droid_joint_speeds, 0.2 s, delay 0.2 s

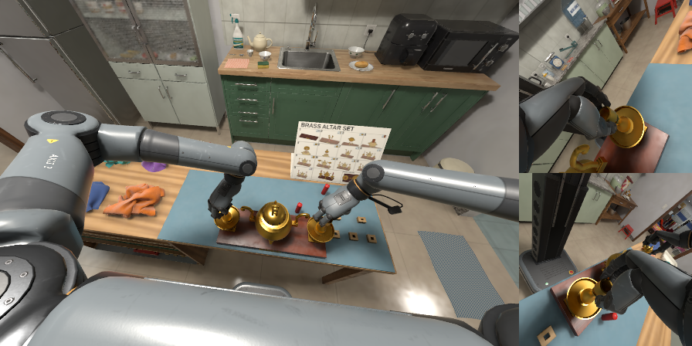R joints 59 84 -82 124 118 -51 -81, 381 -198 208, 1 0 -100, -42 91 0, 29, tips 17 23 123, 26 70 125, 6 68 125, -13 42 57. L joints 72 54 -90 116 102 -96 -136, 385 166 208, -1 0 -100, 86 -52 -1, 29, tips 17 -23 124, 26 -71 125, 6 -68 125, -14 -43 56. Torso joints 808. Base. Camera 125 7 774, 60 7 -80, 11 -99 0

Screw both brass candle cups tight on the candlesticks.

[0.34, -0.58, -0.22, -0.24, -0.24, -1.01, -1.17, 0.56, 0.000, 0.000, 0.000, 0.001, -0.007, 0.000, 0.000, 0.000, 0.000, 0.001, -0.005, 0.018, -0.25, 0.49, 0.23, 0.02, 0.44, 0.81, 1.17, 0.56, 0.001, -0.007, 0.000, 0.000, 0.000, 0.000, 0.000, 0.000, 0.000, 0.001, 0.005, 0.018, -0.001, 0.000, 0.000, 0.00]
